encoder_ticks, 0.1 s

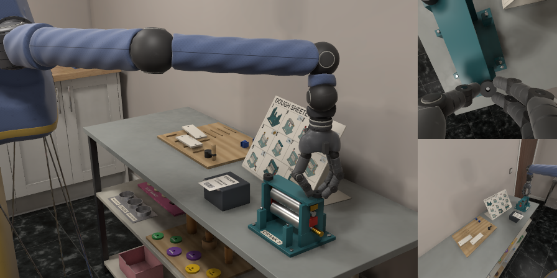R joints 97 54 -108 44 -85 12 86, 836 -812 174, -1 0 -100, 99 -11 -1, 19, tips 0 -23 176, 15 19 177, -15 18 178. Torso joints 752. Base. Camera 195 -2004 812, 26 90 -34, 96 -28 -3
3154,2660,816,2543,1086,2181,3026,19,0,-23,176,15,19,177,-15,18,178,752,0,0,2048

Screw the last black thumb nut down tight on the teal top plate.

3161,2659,802,2542,1087,2192,3304,4,0,-13,172,15,11,175,-15,9,175,749,0,0,2048
